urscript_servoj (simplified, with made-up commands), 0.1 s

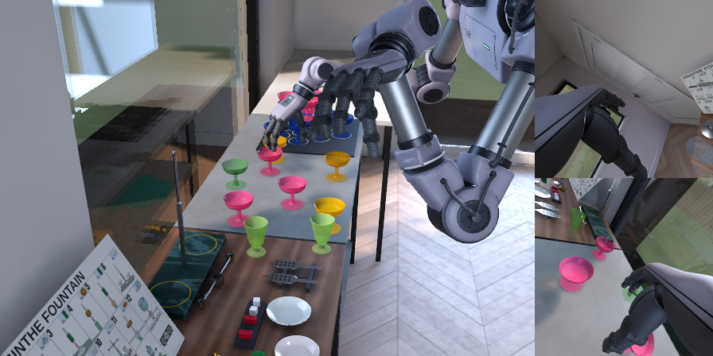R joints -1 31 107 45 -69 -23, 463 -362 133, 0 0 -100, 86 51 -1, 88, tips 15 -5 124, 25 98 125, 5 99 125, -11 40 66, -27 38 59. L joints 20 19 138 -39 -109 8, 387 465 476, 10 58 -81, -68 -56 -48, 96, tips 15 12 123, 26 -105 124, 5 -106 125, -16 -106 122, -40 -102 103. Torso joints 740. Base. Camera 470 1165 762, 3 -90 -44, -100 -3 -1
right: servoj([-0.0229, 0.5369, 1.8639, 0.7927, -1.2039, -0.3987])
right: rq_move(20)
right: set_thumb([0.015, -0.005, 0.124])
right: set_index([0.025, 0.098, 0.125])
right: set_middle([0.005, 0.099, 0.125])
right: set_ring([-0.011, 0.040, 0.066])
right: set_little([-0.027, 0.038, 0.059])
left: servoj([0.3422, 0.3244, 2.4100, -0.6773, -1.8955, 0.1366])
left: rq_move(0)
left: set_thumb([0.015, 0.012, 0.123])
left: set_index([0.026, -0.105, 0.124])
left: set_middle([0.005, -0.106, 0.125])
left: set_ring([-0.016, -0.106, 0.122])
left: set_little([-0.040, -0.102, 0.103])
set_torso([0.740])
set_base([0.000, 0.000, 0.0000])

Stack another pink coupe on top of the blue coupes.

right: servoj([-0.0171, 0.3425, 1.9066, 0.6314, -1.2875, -0.4457])
right: rq_move(21)
right: set_index([0.025, 0.097, 0.125])
right: set_ring([-0.012, 0.040, 0.066])
left: servoj([0.3423, 0.3250, 2.4104, -0.6755, -1.8969, 0.1375])
set_base([0.000, 0.000, 0.0001])
